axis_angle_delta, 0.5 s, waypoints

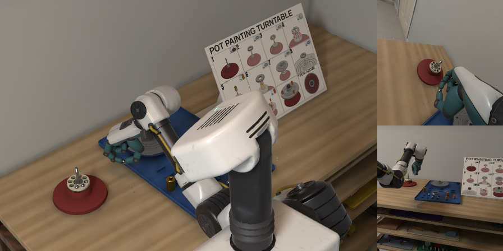R 644 -205 851, -1 1 -100, 78 62 0, 1, tips 17 35 106, 19 56 108, 6 45 66, -10 41 59, -22 41 53. Base. Camera -365 501 1930, 58 -54 -62, -68 -73 0

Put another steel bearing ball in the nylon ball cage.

position: 8.1 7.2 -0.1; rotation: -0.07 -0.22 -0.97 3.4; gripper: 0.0; thumb: 0.0 0.3 -0.1; index: 0.1 -0.4 -0.2; middle: 0.0 0.0 0.0; ring: 0.0 -0.1 0.1; little: 0.1 0.0 0.1
base: 0.0 0.0 0.0
